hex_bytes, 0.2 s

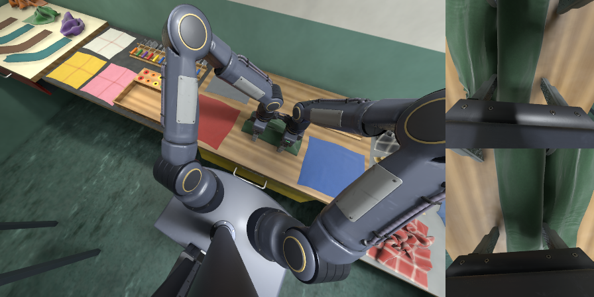R 273 626 308, 0 100 0, 44 0 90, 81. L 164 625 364, 0 100 0, -44 0 -90, 83. Base. Head 30 66. Camera 1463, 0 92 40, 100 0 0

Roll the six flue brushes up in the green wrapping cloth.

7FE7EC7FE80080080046C80080C800800800800432800800800800800
